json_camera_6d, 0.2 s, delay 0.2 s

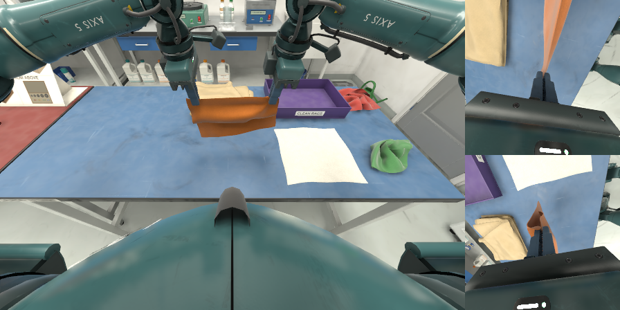R 112 -157 430, -5 48 87, 1 88 -48, 4. L -103 -153 427, 6 48 87, 0 88 -48, 3. Base. Head 0 52. Camera 467, 0 -62 -78
{"right": {"position": [0.112, -0.157, 0.430], "rotation": [0.998, 0.021, 0.051, 0.006, 0.875, -0.484], "gripper": 0.004}, "left": {"position": [-0.103, -0.153, 0.427], "rotation": [0.998, -0.030, -0.052, 0.001, 0.876, -0.482], "gripper": 0.003}, "base": [0.000, 0.000, 0.000], "head": [-0.001, 0.900]}

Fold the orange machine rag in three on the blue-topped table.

{"right": {"position": [0.111, -0.191, 0.481], "rotation": [0.999, 0.015, 0.046, 0.007, 0.888, -0.460], "gripper": 0.005}, "left": {"position": [-0.104, -0.187, 0.477], "rotation": [0.998, -0.028, -0.053, 0.001, 0.889, -0.459], "gripper": 0.004}, "base": [0.000, 0.000, 0.000], "head": [-0.004, 0.899]}
